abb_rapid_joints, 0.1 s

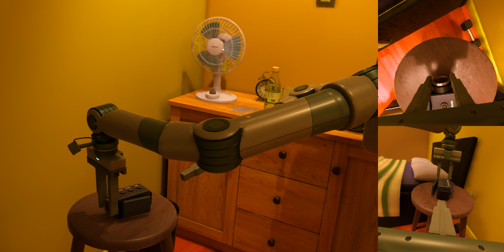R joints 70 -10 -107 75 -33 -8 -71, 512 438 703, 11 96 -26, 99 -12 0, 0. L joints 50 70 -47 68 -101 90 -100, 548 697 668, 0 -4 -100, 100 -6 0, 45. Torso joints 519. Camera -345 1292 1256, 67 -67 -31, -69 -72 5
T_ROB_R: MoveAbsJ [69.6,-10.4,-107.1,75.5,-33.3,-8.4,-71.4], vmax, fine, tool0;
T_ROB_R: g_MoveTo 0.0;
T_ROB_L: MoveAbsJ [50.0,69.8,-47.1,67.7,-101.3,89.6,-100.4], vmax, fine, tool0;
T_ROB_L: g_MoveTo 45.4;
Set_torso [519.4];

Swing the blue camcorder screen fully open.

T_ROB_R: MoveAbsJ [68.3,-11.6,-106.4,73.0,-34.2,-7.2,-71.7], vmax, fine, tool0;
T_ROB_L: MoveAbsJ [45.8,73.5,-46.1,74.5,-98.3,87.4,-85.9], vmax, fine, tool0;
T_ROB_L: g_MoveTo 39.5;
